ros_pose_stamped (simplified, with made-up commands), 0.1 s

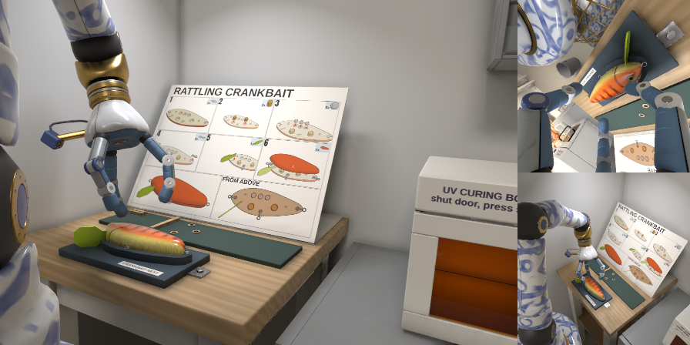R 363 -103 84, -39 -21 -89, 81 -55 -23, 71, tips 0 -44 146, 38 21 146, -38 22 147. Camera -202 -135 229, 95 -26 -18, -26 -97 4
pose: {position: {x: 0.3633, y: -0.1026, z: 0.0838}, orientation: {x: -0.849, y: -0.476, z: 0.229, w: 0.005}}
gripper: {position: 0.0713}
thumb: {thumb_x: 0.0000, thumb_y: -0.0438, thumb_z: 0.1464}
index: {index_x: 0.0378, index_y: 0.0215, index_z: 0.1462}
middle: {middle_x: -0.0380, middle_y: 0.0217, middle_z: 0.1467}

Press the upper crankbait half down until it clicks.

pose: {position: {x: 0.3808, y: -0.0854, z: 0.0826}, orientation: {x: -0.849, y: -0.476, z: 0.228, w: 0.006}}
gripper: {position: 0.0712}
thumb: {thumb_x: 0.0000, thumb_y: -0.0444, thumb_z: 0.1465}
index: {index_x: 0.0380, index_y: 0.0217, index_z: 0.1462}
middle: {middle_x: -0.0379, middle_y: 0.0216, middle_z: 0.1468}
